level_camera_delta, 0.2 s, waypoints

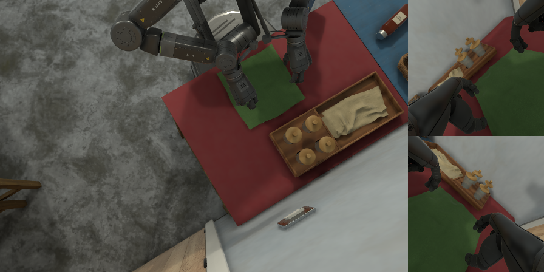R 146 1211 345, 1 100 0, 61 -1 -79, 55, tips 15 12 124, 23 82 125, 7 83 125, -10 40 66, -22 39 59. L 316 1217 441, 1 100 -1, -38 1 93, 55, tips 15 -12 124, 24 -82 126, 6 -82 125, -10 -40 66, -22 -39 60. Base. Camera 2057, 0 99 16, 100 0 0

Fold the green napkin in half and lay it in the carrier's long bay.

R481512507500501500499t500500500i500500500m500500500r500500500l501500498 L482506507501500500499t500500500i500500500m500500500r500500500l500499499 B500500500
